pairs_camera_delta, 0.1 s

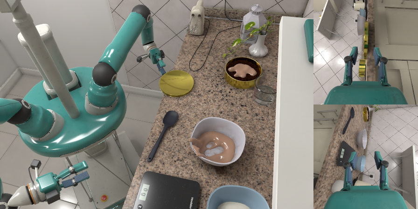R -233 212 851, 83 -32 45, 11 -71 -69, 48. L 32 -189 1406, 35 71 -61, 9 62 78, 44. Camera 989, -9 -62 -78

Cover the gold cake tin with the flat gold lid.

R: position x=+0 y=+0 z=+0 | L: position x=+0 y=+0 z=+0 rotation rx=+0.1 ry=-0.1 rz=+0.1
